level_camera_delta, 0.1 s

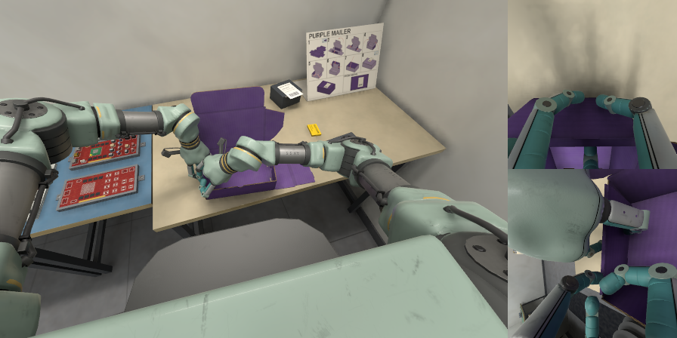R -180 534 331, -71 69 13, 62 70 -36, 17, tips 0 11 140, 17 10 108, -17 9 108. L -195 593 404, 0 100 0, -63 0 78, 25, tips 0 15 142, 19 -11 147, -19 -16 144. Base. Head -13 55. Camera 628, 0 82 57, 100 0 0

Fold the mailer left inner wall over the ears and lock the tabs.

R507476497495502498511t500517485i500500501m500500500 L500500500500500500493t500499500i500501500m508508499 B500500500 E501500
